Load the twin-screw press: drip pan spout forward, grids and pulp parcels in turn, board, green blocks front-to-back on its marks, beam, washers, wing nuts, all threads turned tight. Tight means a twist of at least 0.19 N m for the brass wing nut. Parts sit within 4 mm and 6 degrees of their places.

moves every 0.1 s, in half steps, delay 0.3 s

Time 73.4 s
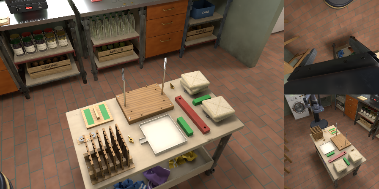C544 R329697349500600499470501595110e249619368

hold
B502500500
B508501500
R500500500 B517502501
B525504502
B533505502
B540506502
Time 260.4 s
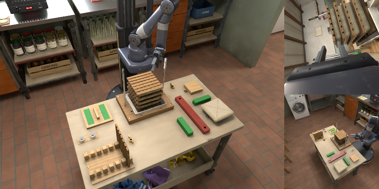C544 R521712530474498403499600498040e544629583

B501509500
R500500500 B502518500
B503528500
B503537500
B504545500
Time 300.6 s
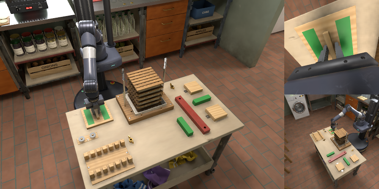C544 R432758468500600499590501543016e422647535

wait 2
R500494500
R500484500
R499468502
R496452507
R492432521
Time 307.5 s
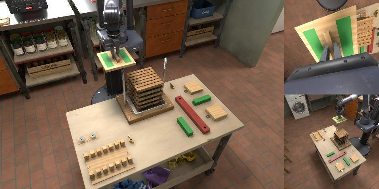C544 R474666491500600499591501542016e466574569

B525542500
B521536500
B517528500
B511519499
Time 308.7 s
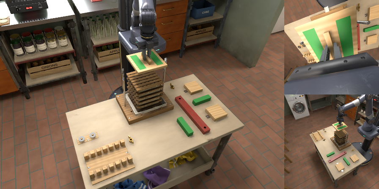C544 R509666488500600499591501542016e501574566

R499506502
R499516504
R497534510
R496552514
R495568519
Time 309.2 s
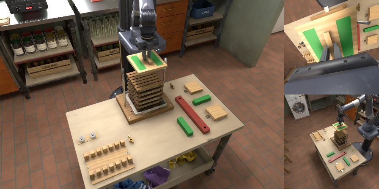C544 R509668488500600499591501542016e501574566

R496576524
R496572522
R495562517
R497542512
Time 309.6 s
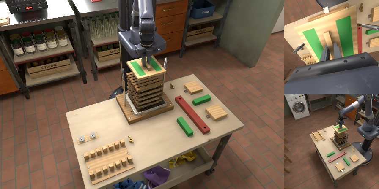C544 R508683492500600499591501542016e502576562

R498528508
R499516504
R499508502
R499502502
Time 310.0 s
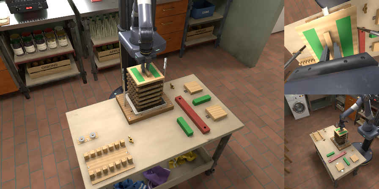C544 R508694495500600499591501542016e502578557

hold
hold
R498498501
R498504501500498500500
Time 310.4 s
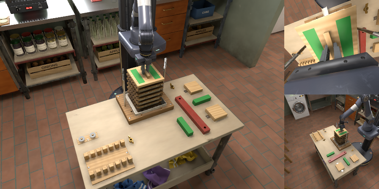C544 R508696495500600499591501542016e502578556

R497510503
R497514503
R498512501
R499506502
R499502502
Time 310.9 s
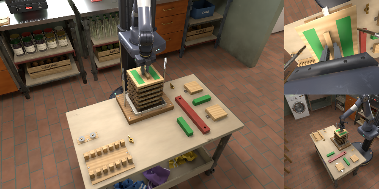C544 R507698495500600499590501543016e502579555

hold
hold
R499500502500500500514
hold
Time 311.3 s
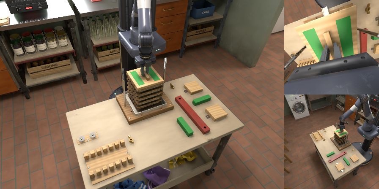C544 R507699495500600499590501543016e502580554

hold
hold
hold
hold
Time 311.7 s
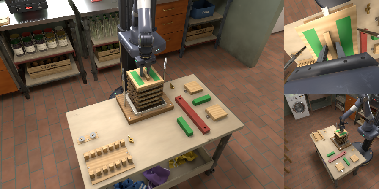C544 R507700495500600499590501543030e502580554

R500490500500500500512
R500480500
R501468498499498498500
R506458493
R518456478497500497500
R534464463493500494500
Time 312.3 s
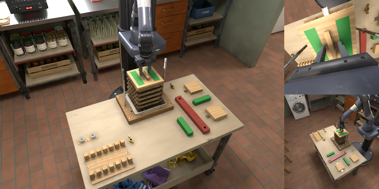C544 R507696495500600499590500544042e502578556

R555484446492500490500
R571506434491500487500
R581532428491502487500
R583550428491504487500
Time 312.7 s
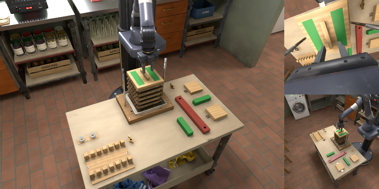C544 R515689487505600495590498544042e504578556

R584566433492506490500
R582574441494506492500
R578580446493504494500
R576584445493504496500
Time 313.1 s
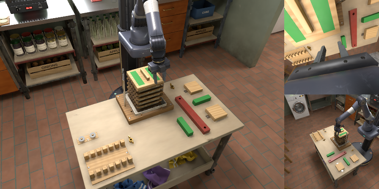C544 R533699471513599489591493542042e511588543

R574586447492502498500
R574588447488498499500
R574588447485496500500
R571586450485496502500
